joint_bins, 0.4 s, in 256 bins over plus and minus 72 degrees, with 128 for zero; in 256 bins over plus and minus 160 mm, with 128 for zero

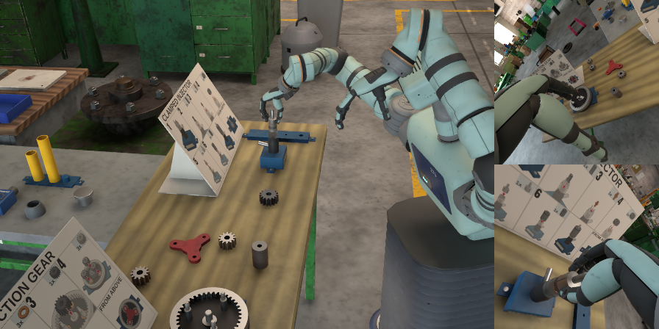R joints 111 92 -61 118 130 -136 141, 516 -327 158, -1 0 -100, 73 -68 -1, 23, tips 13 21 104, 18 56 105, 3 57 105. L joints 161 73 -74 94 163 -142 114, 424 171 393, 0 0 -100, -100 0 0, 81, tips 13 10 103, 18 -89 104, 3 -90 105. Torso joints 103. Base. Camera 780 1052 880, -11 -84 -53, -99 16 -5

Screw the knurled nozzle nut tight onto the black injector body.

139 125 125 121 139 118 131 103 128 124 128 128 134 128 128 133 128 128 128 128 128 128 128 128 255 128 128 128 128 128 128 128 128 128 128 128 128 128
